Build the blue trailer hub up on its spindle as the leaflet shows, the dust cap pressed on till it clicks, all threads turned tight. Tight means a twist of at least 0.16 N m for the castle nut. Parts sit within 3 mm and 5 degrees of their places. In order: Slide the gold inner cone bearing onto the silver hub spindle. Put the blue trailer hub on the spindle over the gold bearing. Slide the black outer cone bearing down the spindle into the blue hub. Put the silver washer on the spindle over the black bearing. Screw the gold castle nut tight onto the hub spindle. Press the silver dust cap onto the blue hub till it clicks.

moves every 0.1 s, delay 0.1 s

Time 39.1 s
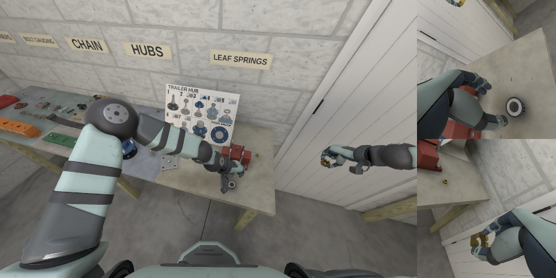C548 R618618328500600500483500598012t512523604i512557605m505538553r492536547e627579241 L528642322500600500409500458050t513492605i520430605m505429605r492466556e452546305

L499528498t500497500i500502500m500502500
L499526498t500492499i500505500m500505500r500500498
L499520498t500498500i500503500m500503500r500500501
R499498498 L499510498t500496500i500505500m500505500r500500501
L499502499t500501500i500505500m500505500
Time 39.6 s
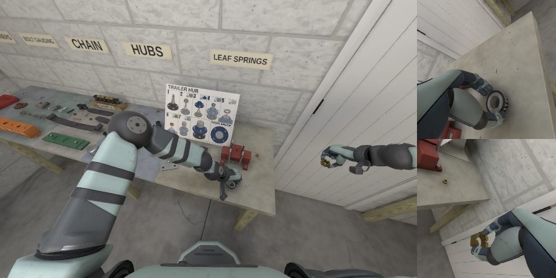C548 R618618328500600500483500598012t512523604i512557605m505538553r492536547e627579241 L528656321500600500409500458039t513486604i520435605m505433605r492466554e455556308

hold
Li501500500m500505500
Li500499500m500505500
Lt500497500i500501500m500501500
Lt500490499i499505499m500502499r500500498
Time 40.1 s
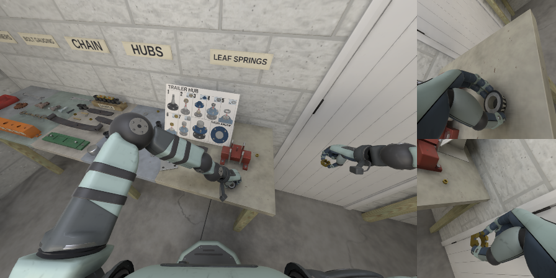C548 R618618328500600500483500598012t512523604i512557605m505538553r492536547e627579241 L528657321500600500409500458036t513487604i520437605m505439605r492466556e455557308

Lt501489499m500502499
Lt500491499r500500497
Lt501491499i500505500m500504499
Lt501489498i499506499m500505498r500500498
Lr500500498
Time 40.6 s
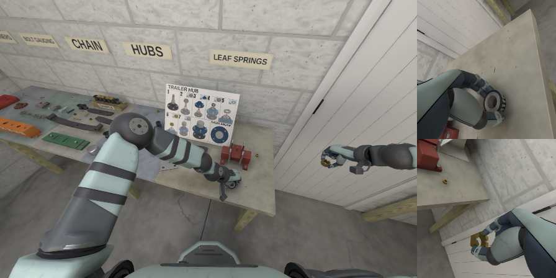C548 R618618328500600500483500598012t512523604i512557605m505538553r492536547e627579241 L528657321500600500409500458033t513485605i520439605m505439605r492466553e455557308

Lt501487497i499508498m500507498r500500498
L499498499r500500498
L499489499t501486498r500500498
L497478500r500500498e493486497
L491467503500499500500i499508499m500507499r500499498e486478495
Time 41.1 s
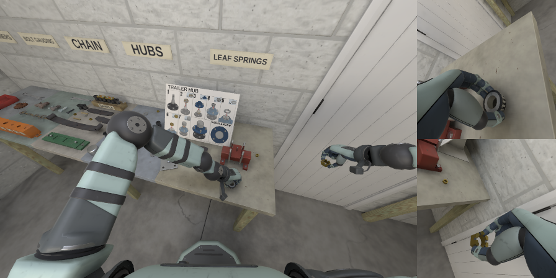C548 R618618328500600500483500598012t512523604i512557605m505538553r492536547e627579241 L528654321500600500409500458032t513485604i520440605m505440605r492466550e455556308

L484460508500497500500t501484497e481472492
L476460513500493500500t501482496i499509498m500508498r500499499
L469464517500491500500r500499499
L467465519500491500500
R499499499 L466466520500490500500t502482496r500499499
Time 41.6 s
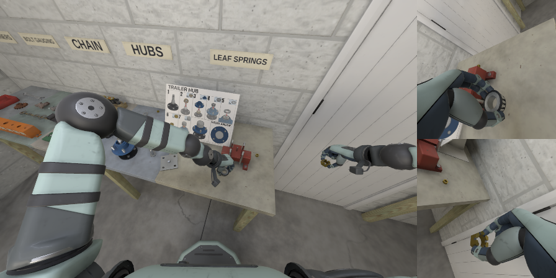C548 R618618328500600500483500598012t512523604i512557605m505538553r492536547e627579241 L517634328500600500414500449032t512484605i520440605m505440605r492465548e443542303

L467468518500491500500
L469471516500492500500
L476477513500494500500
L484485509500496500500
L492492504500498500500
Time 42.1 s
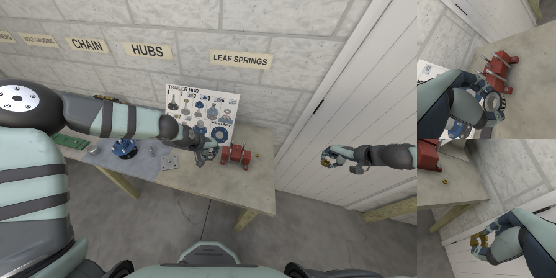C548 R618618328500600500483500598012t512523604i512557605m505538553r492536547e628579241 L502620337500600500422500437032t512484605i520440605m505440605r492464547e429532295

hold
hold
hold
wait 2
B500503499
B500508496
